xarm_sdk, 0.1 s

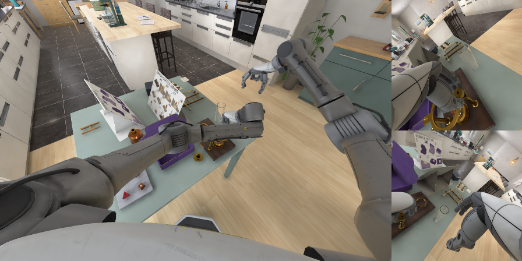R 784 -199 335, 0 0 -100, 55 84 0, 74, tips 11 6 134, 25 96 136, 7 96 135, -11 43 72. L 656 -111 156, 0 0 -100, -76 -65 0, 22, tips 15 -30 134, 26 -68 136, 7 -68 135, -11 -43 71. Base. Camera 133 8 736, 62 9 -78, 14 -99 0
right.set_servo_cartesian([783.7, -198.9, 335.0, 179.9, 0.1, 146.8])
right.set_gripper_position(604)
right.move_thumb(11.3, 6.0, 134.1)
right.move_index(25.4, 95.8, 135.6)
right.move_middle(6.6, 95.8, 135.1)
right.move_ring(-10.7, 43.3, 71.6)
left.set_servo_cartesian([655.9, -111.1, 156.3, 179.9, -0.1, -49.6])
left.set_gripper_position(183)
left.move_thumb(15.1, -29.6, 134.2)
left.move_index(25.8, -68.2, 135.7)
left.move_middle(6.7, -68.1, 135.2)
left.move_ring(-10.6, -43.2, 71.2)
base.move(0.0, 0.0, 0.0)

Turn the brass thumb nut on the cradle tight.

right.set_servo_cartesian([783.7, -199.0, 335.0, 179.8, 0.1, 146.8])
right.move_index(25.3, 95.9, 135.6)
right.move_middle(6.6, 96.3, 135.1)
right.move_ring(-10.7, 43.3, 71.9)
left.set_servo_cartesian([656.3, -111.4, 156.7, 180.1, -0.1, -49.7])
left.set_gripper_position(164)
left.move_thumb(15.1, -28.7, 134.0)
left.move_index(25.8, -67.2, 135.7)
left.move_middle(6.7, -62.4, 135.2)
left.move_ring(-10.7, -43.6, 70.7)
